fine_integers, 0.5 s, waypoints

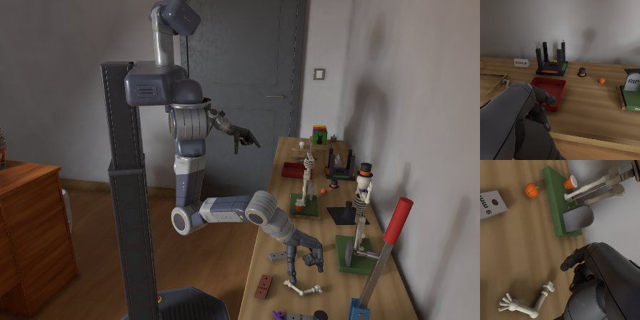R 357 -474 52, 10 -36 -93, 97 25 0, 53, tips 15 1 125, 15 93 125, 6 44 74, -10 40 66, -21 39 60. L 398 290 155, 18 -57 -80, -98 -9 -16, 72, tips 15 12 123, 15 -105 124, 6 -44 74, -10 -40 66, -22 -39 59. Base. Camera -3 -1132 648, 23 91 -35, 97 -24 1
35730,-47376,5222,17228,22267,-3358,5260,1494,71,12492,1507,9304,12526,628,4357,7411,-957,4045,6610,-2124,3936,5984,39765,28977,15508,19583,-18922,8064,7172,1546,1223,12299,1545,-10531,12386,621,-4367,7405,-957,-4027,6564,-2154,-3927,5944,0,0,0

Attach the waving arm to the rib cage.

36059,-48784,1574,17242,22276,-3344,5203,1497,46,12488,1510,9313,12585,623,4369,7385,-958,4046,6622,-2091,3932,6009,39764,28974,15503,19584,-18916,8064,7173,1540,1228,12333,1548,-10464,12410,622,-4379,7349,-1012,-3989,6548,-2158,-3930,5876,3,2,0
